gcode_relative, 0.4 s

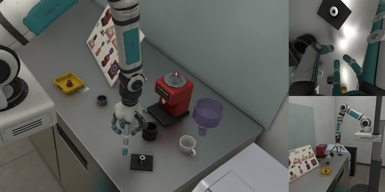R 455 -33 93, 0 1 -100, -55 83 1, 36, tips 0 -26 147, 113 -37 129, 15 21 147, -16 21 147, -112 -37 130. Base. Camera -45 -662 975, 50 56 -66, 79 -60 9

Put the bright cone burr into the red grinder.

G91 G1 X3.0 Y-84.6 Z-16.6 A-0.3 B-0.2 C0.5 S35.8
